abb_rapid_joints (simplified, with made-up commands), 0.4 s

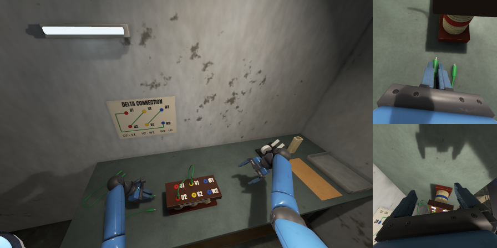R joints 20 42 58 36 -108 -134, 640 -286 150, 3 58 -81, -83 -44 -34, 94. L joints 26 8 94 37 -102 83, 497 269 57, 22 -55 -80, -97 -22 -11, 12. Torso joints 694. Base. Camera 119 11 839, 82 9 -56, 11 -99 0
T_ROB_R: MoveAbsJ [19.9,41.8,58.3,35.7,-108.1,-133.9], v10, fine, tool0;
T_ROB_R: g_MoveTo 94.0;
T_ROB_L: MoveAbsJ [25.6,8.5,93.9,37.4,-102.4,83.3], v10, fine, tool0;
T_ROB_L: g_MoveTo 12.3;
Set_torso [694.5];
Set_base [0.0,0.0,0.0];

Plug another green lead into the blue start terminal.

T_ROB_L: MoveAbsJ [15.1,12.4,107.5,30.1,-104.4,83.8], v300, fine, tool0;
T_ROB_L: g_MoveTo 0.0;
